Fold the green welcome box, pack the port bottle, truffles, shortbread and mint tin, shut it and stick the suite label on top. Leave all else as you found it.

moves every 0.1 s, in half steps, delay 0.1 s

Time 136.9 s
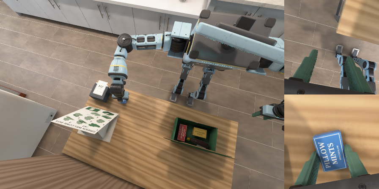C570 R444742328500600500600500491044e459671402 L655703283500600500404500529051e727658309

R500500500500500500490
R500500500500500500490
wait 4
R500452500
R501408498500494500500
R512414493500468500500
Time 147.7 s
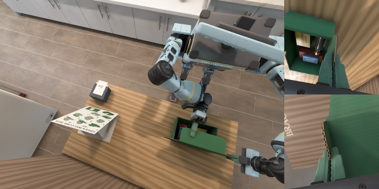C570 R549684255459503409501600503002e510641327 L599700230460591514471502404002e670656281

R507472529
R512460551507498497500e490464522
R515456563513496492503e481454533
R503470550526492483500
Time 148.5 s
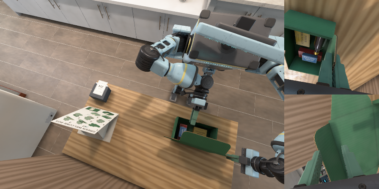C570 R549675270471535411517593531036e495632342 L599700230460591515471503404002e670656281

R439506498545486472505
R432510491545486472500
R431510488546486471503
R431512485546488471500
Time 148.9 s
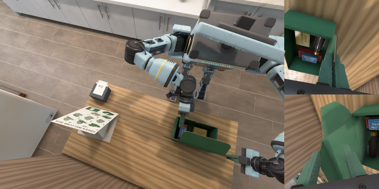C570 R534676270494571429532568566044e479637356 L599700230460591515471503404002e670656281

R433514482545486472500
R441516477545486472500
R449516476545486472500
R463518476542486473500
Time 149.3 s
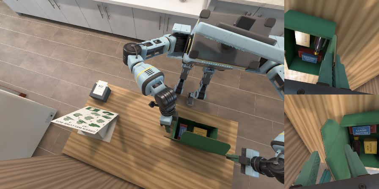C570 R520679266518589458536534587044e475644358 L599700230460591515471503404002e670656281

R476516474541486475500
R490518464533490479500
R502524451524494485500
R506522456517496489500
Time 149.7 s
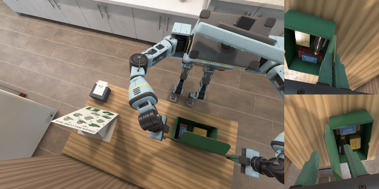C570 R515683259538591485531503595044e483649344 L599700230460591515471503404002e670656281

R504512476508498496500
hold
hold
hold
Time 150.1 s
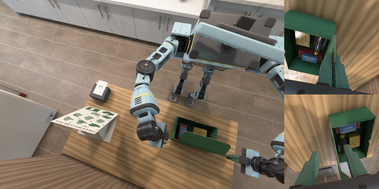C570 R516685255542590491529496596044e492651335 L599700230460591515471503404002e670656281

R511520498500500500492
R520542499500502500484
R524550499
R522546500500502500491
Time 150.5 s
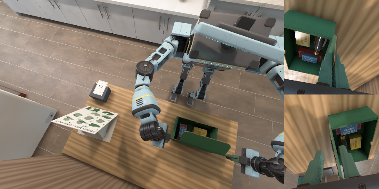C570 R518690255542591491529496596029e491653335 L599700230460591515471503404002e670656281

R522548500500502500500e493512503
R522546500
R514528500
hold
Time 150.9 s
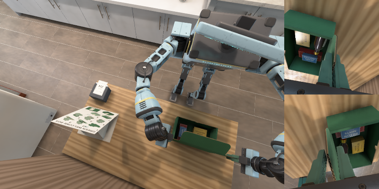C570 R524701255541591490531496595020e489656336 L599700230460591515471503404002e670656281

hold
R500500500500502500480
hold
hold
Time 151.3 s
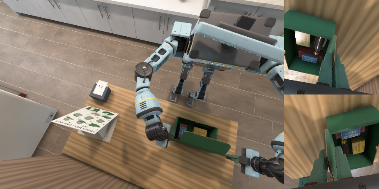C570 R524701255541591490532496595008e489657336 L599700230460591515471503404002e670656281

hold
R500500500
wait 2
R501500506500514500500 L502504504500490500500
R505500511499532502500 L502502508500480500500
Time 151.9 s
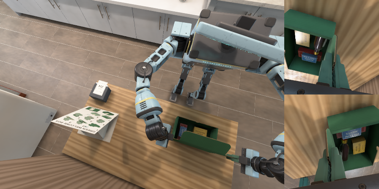C570 R524701255541591489533497594002e489657336 L599700230460591515472503404002e670656281

R507498514499538502500 L502502511500472500500
R508498513499538502500 L501502513500466500500
R508500510499538502500 L500502514500464500500e535478512
R509500511499538502500 L500502514500464500500
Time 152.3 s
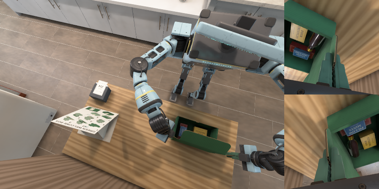C570 R525701257535591477558499581002e483655343 L599701233458591504494502400002e678654282

R509500511499538502500 L498502513500464500500
R511498509500538500500e494474516 L498502513500464500500
R512500508500538500500e499472512 L497502512500464500500
R512500508499538502500 L497502512500464500500
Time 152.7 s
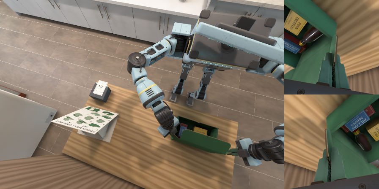C570 R527701260526591467579500561002e480651347 L599701235459591491522500402002e684649285

R512500508497538501500 L496502514500464500500
R513500506499538502500 L495502511500464500500
R514500504500538500500 L495502511500464500500
R514500504498536499500 L494502513500464500500
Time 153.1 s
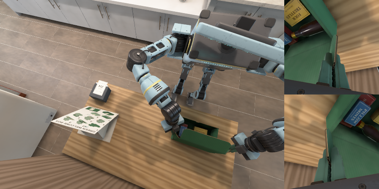C570 R529701261515590459593501536002e480646349 L598701238462590478548499412002e686644287

R515500503497536501500 L492502512500464500500
R515500503497538501500e522474488 L493502510502466501500
R514500500498538499500e526474486 L493502510502466501500
R514500500498536499500 L492502509502464501500e481490499
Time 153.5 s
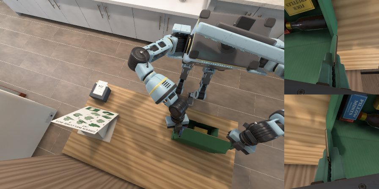C570 R532701262504589455599501511002e484641347 L597701240468589469567498426002e684638288

R514500500497536501500 L489502509502464501500e479498496
R513500499497538501500 L489504509502464501500e474488499
R514500497498538499500 L489504509501464503500e468486501
R513502499496536499500 L490504508501464503500e472498496
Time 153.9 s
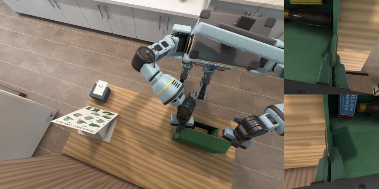C570 R534702262491589455598500482002e490636344 L595701242477589460585499447002e679635288

R512506508486524503500e512500489 L488504507501466503500e475508491
R509512516476512508500e491512499 L491504506499468504500e476504493
R508518520464504510500e488514504 L497510515489480505500e493498500
R507524522461500512500 L506512523478494507500e514506500
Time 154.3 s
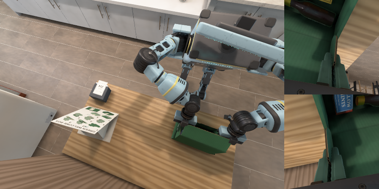C570 R537703265480582446593499463002e492636342 L593702244486586450596500473003e673635288

R507528522463498512500 L509516526473500508500e523520494
R508530520466500511500 L509518523472498510500
R507532519466500511500 L506522521472498510500
R505532518468498508500 L506522521472500510500
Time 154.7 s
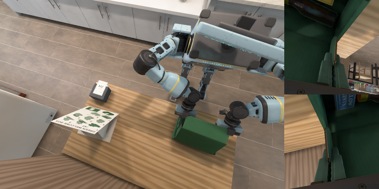C570 R539706269473563427593498464002e492638341 L594705248481572433596501474002e677638287

R503524509483498503500 L507524519470500509500
R501516503497500501500 L504524515473500508500e486524488
L500512507481500507500e486514493
Le493508496
